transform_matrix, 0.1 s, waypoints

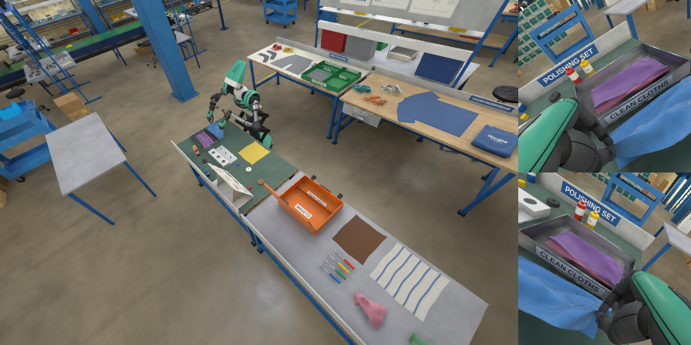R 477 -103 95, 6 18 -98, 99 7 8, 0, tips 16 45 122, 16 59 124, 7 45 63, -10 43 56, -22 42 51. L 473 96 101, 7 -18 -98, -99 7 -8, 0, tips 15 -36 124, 17 -49 124, 7 -45 63, -10 -43 56, -22 -42 51. Base. Camera 1298 1946 1656, -35 -53 -78, -74 66 -12
right matrix: -0.084 0.995 0.062 0.477 0.981 0.071 0.179 -0.103 0.174 0.076 -0.982 0.095; gripper: 0.000; thumb: 0.016 0.045 0.122; index: 0.016 0.059 0.124; middle: 0.007 0.045 0.063; ring: -0.010 0.043 0.056; little: -0.022 0.042 0.051
left matrix: -0.083 -0.994 0.066 0.473 -0.982 0.071 -0.177 0.096 0.171 -0.079 -0.982 0.101; gripper: 0.000; thumb: 0.015 -0.036 0.124; index: 0.017 -0.049 0.124; middle: 0.007 -0.045 0.063; ring: -0.010 -0.043 0.056; little: -0.022 -0.042 0.051
base: 0.000 0.000 0.000

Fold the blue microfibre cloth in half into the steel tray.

right matrix: -0.086 0.991 0.102 0.485 0.982 0.067 0.179 -0.110 0.170 0.115 -0.979 0.145; gripper: 0.001; thumb: 0.017 0.057 0.117; index: 0.018 0.047 0.119; ring: -0.011 0.043 0.056; little: -0.021 0.042 0.051
left matrix: -0.090 -0.991 0.104 0.487 -0.982 0.071 -0.176 0.097 0.167 -0.118 -0.979 0.151; gripper: 0.001; thumb: 0.017 -0.056 0.117; index: 0.020 -0.034 0.117; little: -0.021 -0.042 0.051
base: 0.000 -0.001 0.000
